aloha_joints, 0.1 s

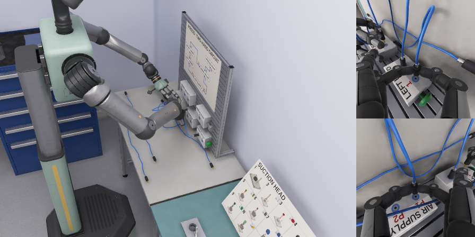R joints 37 13 -61 66 -32 -30 9, 610 54 55, 39 44 -81, -2 88 47, 7, tips 0 -15 130, 23 84 143, 0 10 132, -23 78 145. L joints 41 43 -75 61 -25 24 16, 610 215 55, 37 -69 -62, 4 68 -74, 8, tips 0 15 129, 23 -78 145, 0 -10 131, -23 -84 143. Torso joints 912. Base. Camera -18 -1386 1427, 29 69 -66, 93 -36 4
[0.724, 0.750, -1.304, 1.058, -0.433, 0.423, 0.274, 0.06, 0.000, 0.015, 0.129, 0.023, -0.078, 0.145, 0.000, -0.010, 0.131, -0.023, -0.084, 0.143, 0.648, 0.234, -1.070, 1.157, -0.561, -0.528, 0.152, 0.06, 0.000, -0.015, 0.130, 0.023, 0.084, 0.143, 0.000, 0.010, 0.132, -0.023, 0.078, 0.145, 0.912, 0.000, 0.000, 0.000]

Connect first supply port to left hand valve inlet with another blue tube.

[0.747, 0.731, -1.318, 1.021, -0.449, 0.446, 0.258, 0.00, 0.000, 0.006, 0.123, 0.023, -0.078, 0.145, 0.000, 0.002, 0.124, -0.023, -0.088, 0.141, 0.661, 0.223, -1.067, 1.131, -0.569, -0.516, 0.146, 0.00, 0.000, -0.005, 0.124, 0.023, 0.089, 0.141, 0.000, -0.005, 0.122, -0.023, 0.078, 0.145, 0.912, 0.000, 0.000, 0.000]
